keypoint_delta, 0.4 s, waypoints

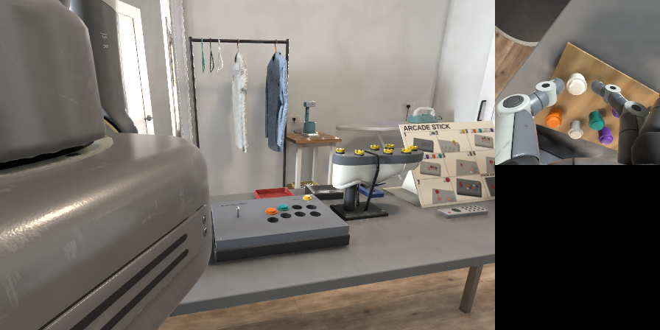R -256 336 450, 0 100 0, -80 0 60, 41, tips 0 -33 176, 30 124 157, 0 31 178, -30 124 157. Base. Camera 377, 0 27 96, 100 2 0

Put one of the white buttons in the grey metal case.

R500500500491500506508499493t500505500i500500501m500495500r500500500
